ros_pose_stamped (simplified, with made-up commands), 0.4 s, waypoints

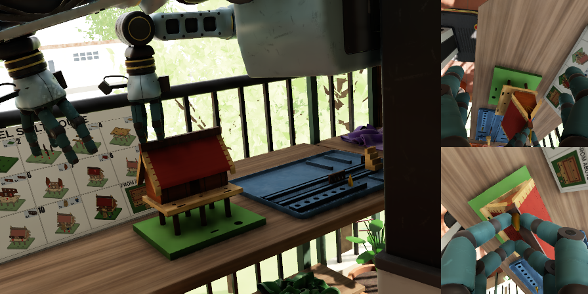R 466 67 230, 6 -5 -100, 76 -64 8, 7, tips 19 -10 130, 19 13 130, -19 6 130, -19 -5 130. L 423 278 258, 2 -21 -98, 100 7 0, 112, tips 19 66 131, 19 -66 131, -19 -66 131, -19 66 131. Base. Camera -298 556 398, 73 -65 -23, -68 -73 -11
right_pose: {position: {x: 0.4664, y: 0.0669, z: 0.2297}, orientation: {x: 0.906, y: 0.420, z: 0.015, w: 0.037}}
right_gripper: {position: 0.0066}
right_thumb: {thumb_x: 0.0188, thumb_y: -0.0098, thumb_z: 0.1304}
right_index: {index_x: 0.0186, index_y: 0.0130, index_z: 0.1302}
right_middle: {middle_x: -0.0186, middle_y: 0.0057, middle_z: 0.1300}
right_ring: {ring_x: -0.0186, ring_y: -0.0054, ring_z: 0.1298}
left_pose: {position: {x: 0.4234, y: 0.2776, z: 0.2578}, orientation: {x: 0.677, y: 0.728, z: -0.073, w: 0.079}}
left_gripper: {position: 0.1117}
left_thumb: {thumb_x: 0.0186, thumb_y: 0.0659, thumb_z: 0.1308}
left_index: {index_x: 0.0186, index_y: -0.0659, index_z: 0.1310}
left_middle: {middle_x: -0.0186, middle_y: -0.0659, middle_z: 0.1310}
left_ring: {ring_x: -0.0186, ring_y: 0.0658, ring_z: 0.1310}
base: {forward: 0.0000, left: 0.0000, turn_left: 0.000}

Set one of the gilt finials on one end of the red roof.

right_pose: {position: {x: 0.4664, y: 0.0669, z: 0.2298}, orientation: {x: 0.906, y: 0.421, z: 0.015, w: 0.037}}
right_gripper: {position: 0.0137}
right_thumb: {thumb_x: 0.0188, thumb_y: -0.0145, thumb_z: 0.1306}
right_index: {index_x: 0.0186, index_y: 0.0174, index_z: 0.1304}
right_middle: {middle_x: -0.0186, middle_y: 0.0102, middle_z: 0.1302}
right_ring: {ring_x: -0.0186, ring_y: -0.0099, ring_z: 0.1300}
left_pose: {position: {x: 0.4235, y: 0.2774, z: 0.2578}, orientation: {x: 0.677, y: 0.729, z: -0.072, w: 0.080}}
left_gripper: {position: 0.1111}
left_index: {index_x: 0.0186, index_y: -0.0662, index_z: 0.1311}
left_middle: {middle_x: -0.0186, middle_y: -0.0662, middle_z: 0.1311}
left_ring: {ring_x: -0.0186, ring_y: 0.0664, ring_z: 0.1309}
base: {forward: -0.0001, left: 0.0001, turn_left: 0.000}
